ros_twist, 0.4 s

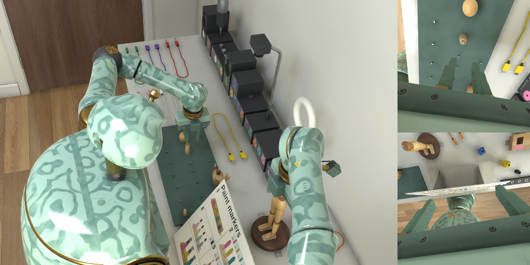R 411 -131 455, 0 0 -100, 0 -100 0, 110. L 392 429 124, 0 2 -100, 100 -8 0, 28. Base. Camera 1 -618 1322, 26 64 -72, 94 -33 4

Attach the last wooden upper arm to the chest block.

right_twist: {linear: {x: 0.000, y: 0.001, z: 0.000}, angular: {x: 0.00, y: 0.00, z: 0.00}}
right_gripper: {position: 0.110}
left_twist: {linear: {x: -0.011, y: 0.057, z: -0.073}, angular: {x: -0.04, y: 0.02, z: 0.00}}
left_gripper: {position: 0.028}
cmd_vel: {linear: {x: 0.000, y: 0.000}, angular: {z: 0.000}}
